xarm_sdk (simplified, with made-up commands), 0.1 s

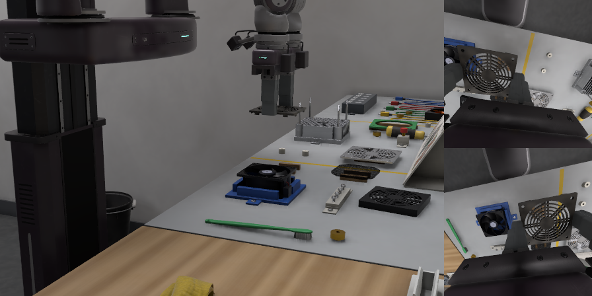R 351 52 967, -1 -2 -100, 0 100 -2, 0. L 351 167 965, 1 1 -100, 1 100 1, 0. Base. Camera 722 -1064 1163, -38 89 -23, 92 39 0
right.set_servo_cartesian([351.1, 52.0, 967.1, -178.9, -0.5, 179.8])
right.set_gripper_position(0)
left.set_servo_cartesian([351.4, 167.1, 965.2, 179.6, 0.4, 179.5])
left.set_gripper_position(0)
base.move(0.0, 0.0, 0.0)

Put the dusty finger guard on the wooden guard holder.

right.set_servo_cartesian([372.9, 55.5, 932.4, -179.7, -0.2, 178.9])
right.set_gripper_position(2)
left.set_servo_cartesian([374.5, 164.8, 930.5, 180.0, 0.2, 178.5])
left.set_gripper_position(1)
base.move(0.2, -0.2, 0.0)
